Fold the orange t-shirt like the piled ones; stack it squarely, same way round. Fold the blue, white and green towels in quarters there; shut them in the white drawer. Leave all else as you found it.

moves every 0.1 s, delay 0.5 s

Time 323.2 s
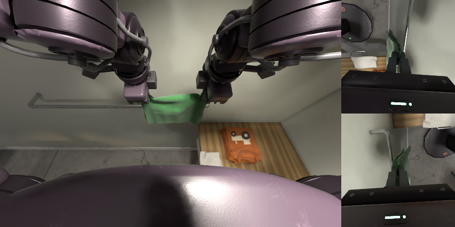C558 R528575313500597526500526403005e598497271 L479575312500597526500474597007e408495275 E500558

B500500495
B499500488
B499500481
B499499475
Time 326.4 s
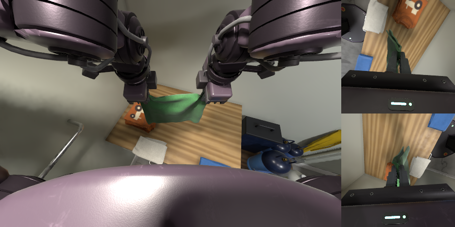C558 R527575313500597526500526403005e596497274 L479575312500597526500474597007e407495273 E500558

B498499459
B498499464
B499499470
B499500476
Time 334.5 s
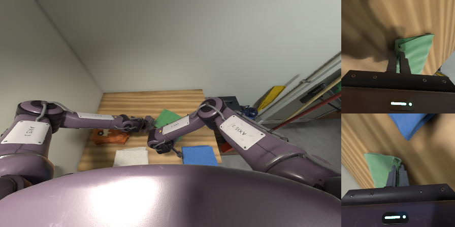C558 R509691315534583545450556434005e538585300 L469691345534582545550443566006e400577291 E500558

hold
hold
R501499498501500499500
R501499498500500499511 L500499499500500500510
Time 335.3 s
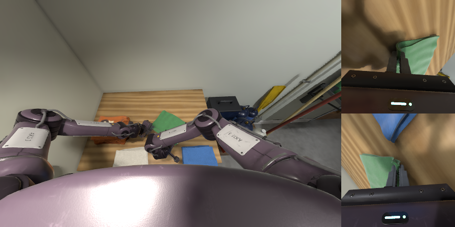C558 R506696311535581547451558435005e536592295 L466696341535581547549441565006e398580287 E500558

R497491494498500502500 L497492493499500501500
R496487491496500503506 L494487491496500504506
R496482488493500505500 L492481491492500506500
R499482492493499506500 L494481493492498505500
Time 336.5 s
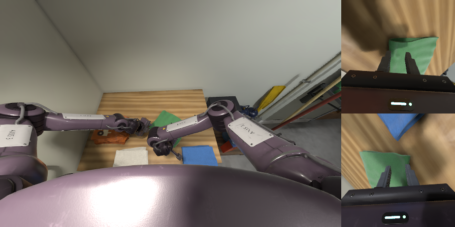C558 R505685309525589539451546426032e548586302 L463685337526589538549454574032e393572287 E500558

R506490514495487503500 L503490493495488501500
R506491515494486502503 L504490493494487501503
R506492517495486502500 L505492493494486501500e511501510
R505494517495485502500 L505494493495486501500e512502510
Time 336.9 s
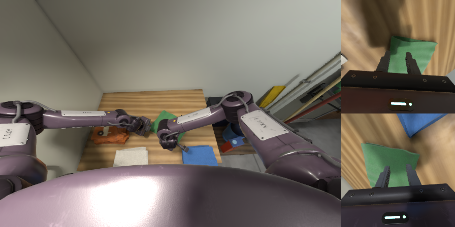C558 R507681314515592536462539416037e559579306 L463681334518592535538461584035e393571287 E500558

R505496517495485501500 L506496493495485501500e512504509
R504497518495485500504 L507498492494485501504
R503498517495484500500 L507499493495485500500
R503499517495484500500 L507499493495484500500
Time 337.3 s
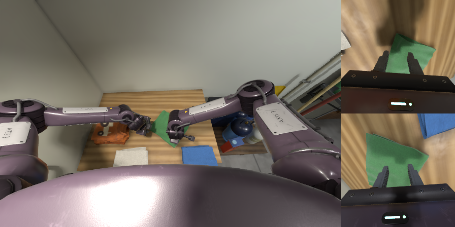C558 R509677321505595531478531407043e568569308 L463677332511595530522469592043e395571289 E500558

R502500517495485500500 L508500493495484500500
R501500517496485499504 L510500494495484499504
R501499517496484499500e487494504 L510500494496484499500
R499499517496484499500e487496503 L510500494496485499500
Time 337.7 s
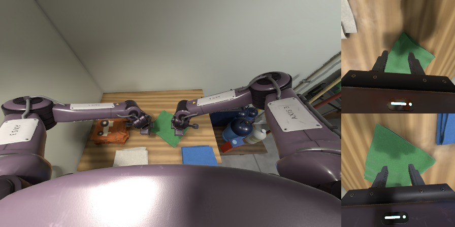C558 R511675329497597523500523403047e573563309 L465675329504597523500477597047e399572293 E500558

R499499516497485498500e487504502 L511500496496485498500
R498501513497485498500e487508501 L511500497496485498500
R499501514497485498500e482503502 L511500496497486498500
R498500514497486498503 L511501497497486499503
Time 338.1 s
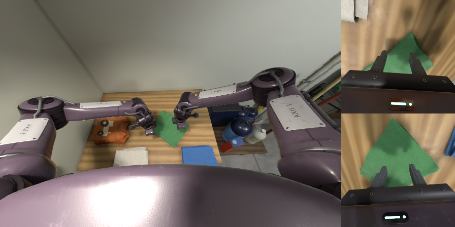C558 R511675337493599515524516404051e573560309 L469675327500599516476484596051e404575295 E500558

R498500513497487498500 L511501497497486499500
R497501511498487499504 L511501498498487498504
R497501510499488499500e482510500 L511501498499488498500
R498501509499489498500e482511498 L510502499499488499500
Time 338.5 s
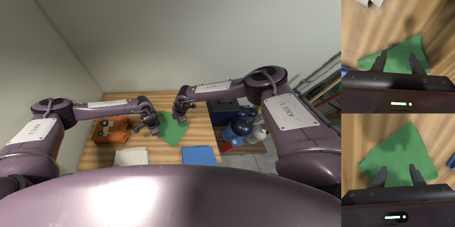C558 R511675345493599507547509412051e568560310 L474675325499600510454491588051e409578296 E500558

R498501507499489498500e481510498 L510501499498489498500
R498501507499490499500e481509498 L509501499499491498500
R498502506499492499500e481510497 L508501499499492499500
R499501503499494499500e485508497 L506501500499494499500
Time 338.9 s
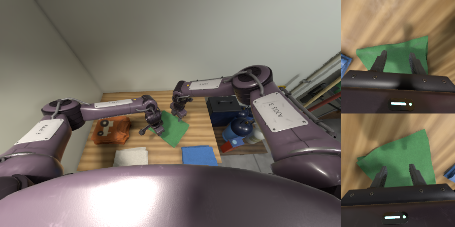C558 R510676351495600501566504425055e558562311 L479676324500600505434496575055e414582297 E500558

L503500499500497500500
R501499499
hold
hold
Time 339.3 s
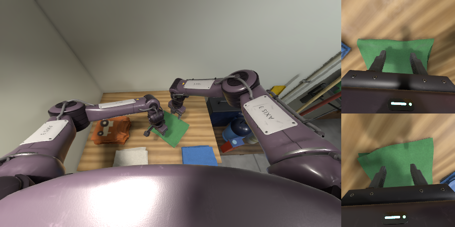C558 R508677356497600498577501437055e551565310 L483677324502600503423499564055e417584297 E500558

hold
R501499498
R502499497
hold
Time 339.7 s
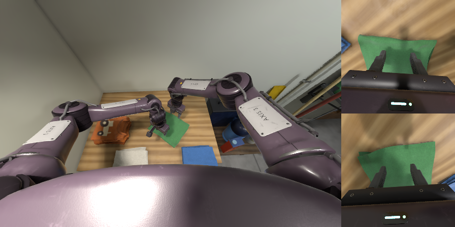C558 R508677356498600497580500440055e549565310 L484677324502600503420500560055e418584297 E500558

hold
hold
R500503498 L500503499
R500507499501499500500 L500507499500499500500
R500510499 L501511499
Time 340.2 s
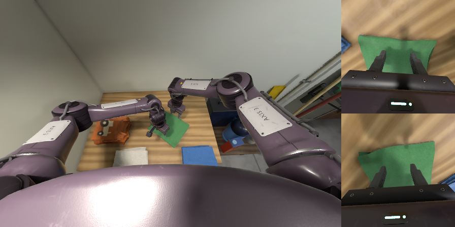C558 R508677356498600497580500440055e550565310 L484677324502600503420500560055e418584297 E500558

R500511499500499500500 L502512499500499500500
R500513498500499500500e486519493 L502513498500499500500
R500514498500498500500e485520491 L501514499
R500515498 L500515498501499500500
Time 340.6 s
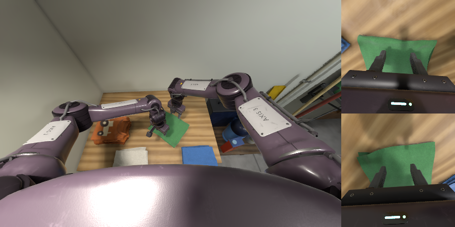C558 R508679356498600497580500440055e549566310 L484679324502600503420500560055e417584297 E500558

R500515499500499500500 L501515498501498500500
R500514499501499500500 L501515499500498500500
R500514498501499500500 L501514499
R501514498500499500500e476520483 L501513499500499500500
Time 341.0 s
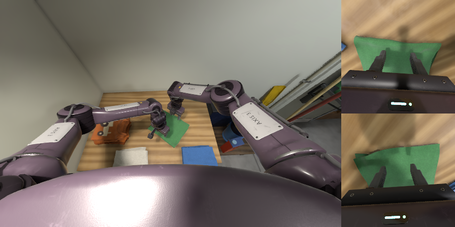C558 R508685356498600497581500441055e546571308 L485685324502600502419500559055e419587296 E500558

R500511498e478519483 L501512499
R499507497501499500500e487513488 L501510498501499500500
R500505496e496507494 L501508498
R501502495 L501505499500499500500
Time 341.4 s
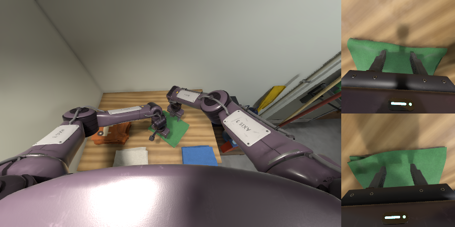C558 R507692357498600497582500443055e540578304 L485692324502600503418500557055e422590295 E500558

hold
R502501496
hold
R502501497499500501490 L500503499500500500491
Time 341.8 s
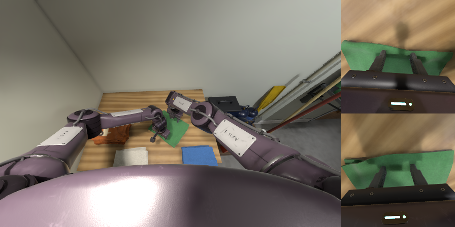C558 R507697357498600497583500444055e532585298 L485697324502600503417500556055e424592294 E500558

R502501497499500501490
R502500496500500500490
R502501496500500500497
hold
L500503499500500499503
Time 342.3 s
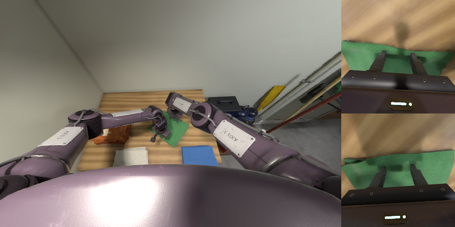C558 R506697357498600498583500444055e532585298 L485697325502600503417500555055e424593295 E500558

R503500497500500500495 L500503499500500499494
hold
hold
hold
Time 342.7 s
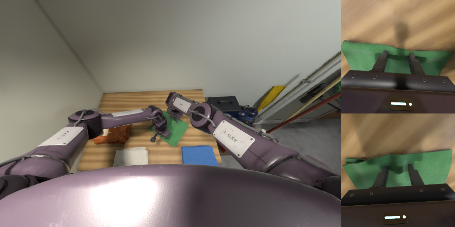C558 R506697358497600497583501445045e531586298 L485697325501600503417500555046e424593295 E500558

L500503498500500500490
hold
L499503498500500500509
hold
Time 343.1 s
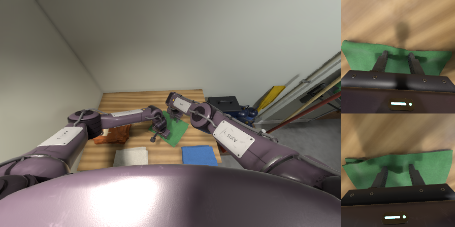C558 R506697358497600497583501445048e531586298 L485697325502600503417500555046e424593295 E500558

hold
hold
hold
L499503499
R502501496500500500491 L499503499499500501490
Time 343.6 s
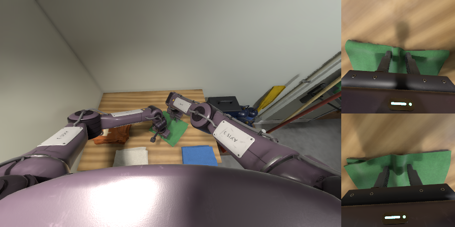C558 R506697358497600497583501445041e531586298 L485697325502600504417500555033e424593295 E500558

L499503499499500501490
L499503499500500500490
R502500496500500500490
R502500496500500500503
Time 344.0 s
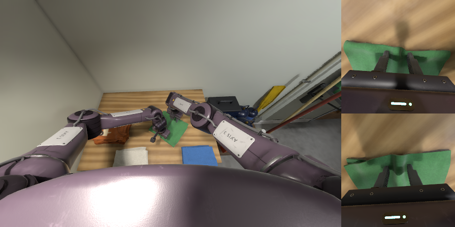C558 R506697358497600497583501445041e531586298 L485697325503600504417500555041e423593295 E500558

R503501497
hold
L499503498500500500503
hold
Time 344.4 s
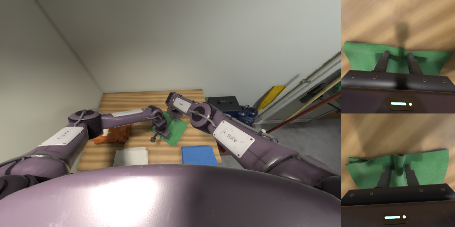C558 R506697358497600497583501445026e531586298 L485697325502600503417500556041e424593295 E500558

R502501496500500500490 L499503499500500500490
R502500496500500500490 L499503499499500501490
R502500496500500500490 L499503499499499501490
L499503499500499500500e502498502
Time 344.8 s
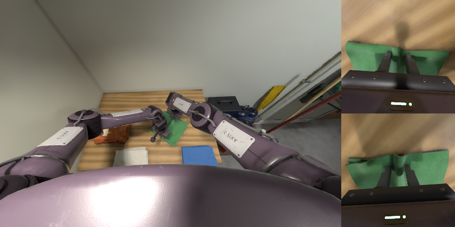C558 R506697358497600497583501445035e531586298 L485697325502600503417500556035e424593295 E500558

R503501496500500500503
L499503498500500500503
R503500497500500500494 L499503498500500500494
R502500497500500500490
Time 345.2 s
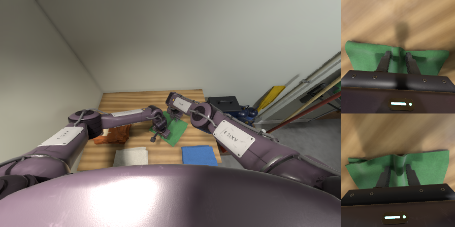C558 R506697358497600497583501445029e531586298 L485697325502600503417500556035e424593295 E500558

R502501496500501500490
R503501496500501500490
hold
hold
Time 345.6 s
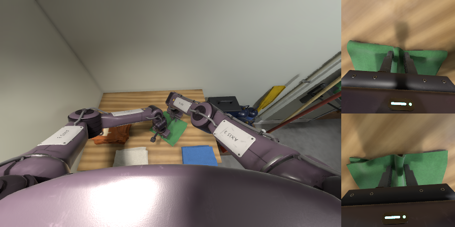C558 R506697358497600497584501445028e532585298 L485697325502600503416500555025e424592296 E500558

hold
hold
R501498498 L500500500500500500500
hold
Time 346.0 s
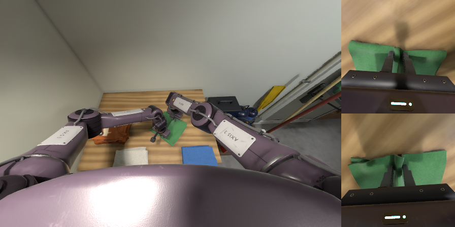C558 R506697358497600497583501444019e532585298 L485697325502600503416500555020e424592295 E500558

R502500497500500500503 L500501499
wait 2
R503501497500500500492 L500502499500500500490
R503502497500500500490 L500503499500500500490
R502501496501500500490 L500503499500500500490
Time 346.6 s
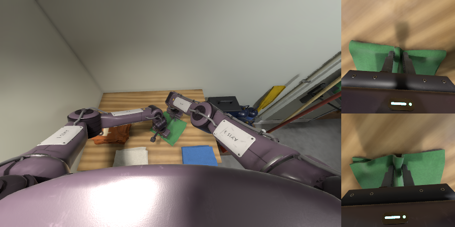C558 R506697358497600497583501444018e531585298 L485697325502600503416500555020e424592295 E500558

R502501496500500500492 L500503499500500500491
R503502496
hold
hold
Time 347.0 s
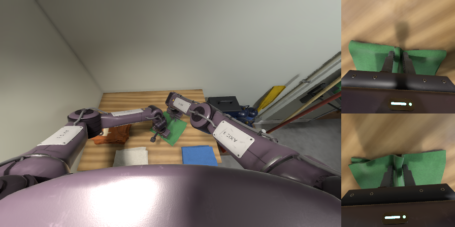C558 R506697358497600497583501445021e531586298 L485697325502600504416500555020e424592295 E500558

hold
hold
hold
R502502496500500500497
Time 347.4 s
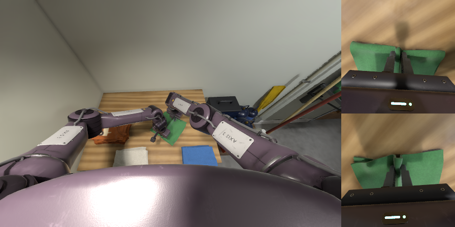C558 R506697358497600498583501445013e531586298 L486697325502600504416500555014e424592296 E500558

L500503498500500500490
hold
R502502496500501500495 L500503498500500500495
L500503498499500500495
L500504498499500500495
hold
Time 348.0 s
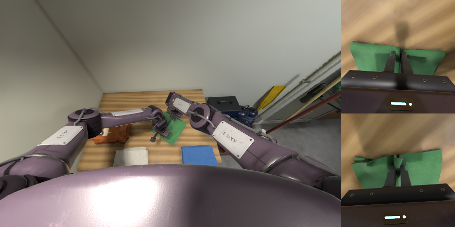C558 R506697358497600498583501445009e531586298 L485697325502600504416500555013e424592296 E500558

hold
hold
R503501496 L500502498
R503495496500499500500 L501496498500499500500
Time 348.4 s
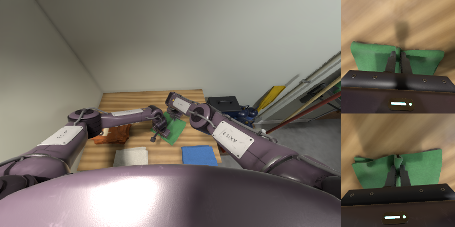C558 R506697358498600498583501444008e531586298 L485697325502600504417500555010e424592296 E500558

R503488495500497499500 L501489498499498500500
R504481495 L501483498
R504477495 L501479497
R503476495 L502477497
R502476496 L501477498
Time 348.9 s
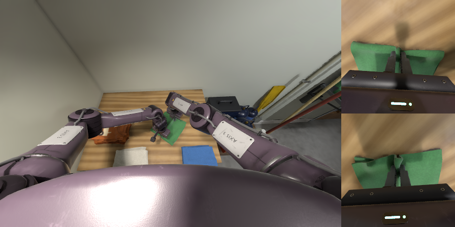C558 R506697358498600498583501444008e531586298 L485697325502600503417500555010e424592296 E500558

R502475497499501501500 L500477499501501501500
R503475498500502501500 L499476501501502501500
R505474498500504501500 L498474503501504501500
R505474498501507501500 L497474504501507502500e500484509
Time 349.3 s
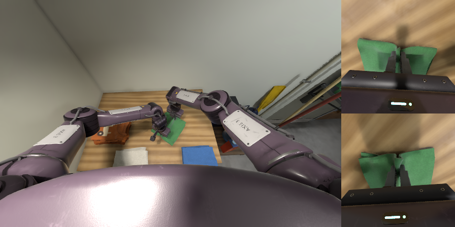C558 R507690356498600498584500446008e541577304 L486690324502600502416501554009e422590295 E500558

R506476497501509502500 L497476505501509503500e502479512
R506479497501510503500e522494501 L496479506501510503500e502477512
R506483499502510503500 L496483507502510502500e503477511
R506487500502510502500 L496487509502510503500e503478510
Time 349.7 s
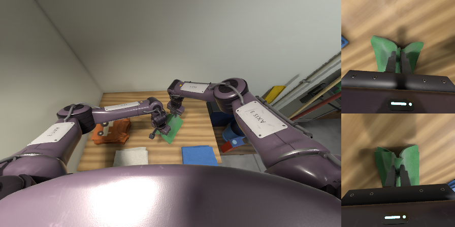C558 R507680356497600498584501445008e550568309 L486680324502600504416499555009e419586297 E500558

R506489501502511502500 L496490511502511503500e504485507
R506491503502512502500 L496491514503512502500e503489505
R505491504503512502500 L495491517503512502500
R506492505503513502500 L495492518503512502500
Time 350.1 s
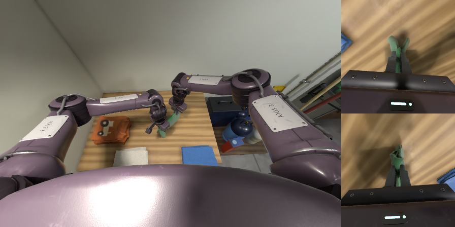C558 R509669356494600500576504435008e561562310 L484669327499600505424496565009e418578301 E500558

R506493506503513503500 L496493519503513502500
R505495505503513502500 L496494520503513502500
R505496506503513502500 L497496520503512502500
R504497505503512502500 L496497520503512502500
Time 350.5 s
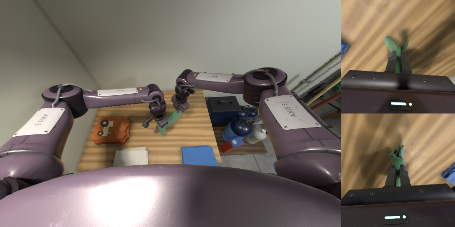C558 R512664357491600505564509424008e568561310 L482665332497600509436491576009e419570304 E500558

R503497504503512501500 L497497519503512501500
R503498504503512500500 L497498518503512501500
R503499504503511501500 L497498518503511501500
R502498504502510501500 L498498518503510501500
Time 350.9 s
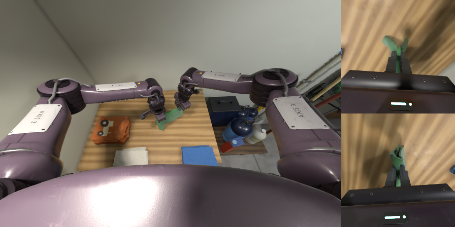C558 R514661360490599511548515414008e573561309 L480662342496599514452486586009e419566305 E500558

R502498504502510501500 L499498517503510501500
R501498504502510500500 L499498516503510500500
R501499504502510500500 L499499516502510500500
R500499504502509500500 L498499515502509501500
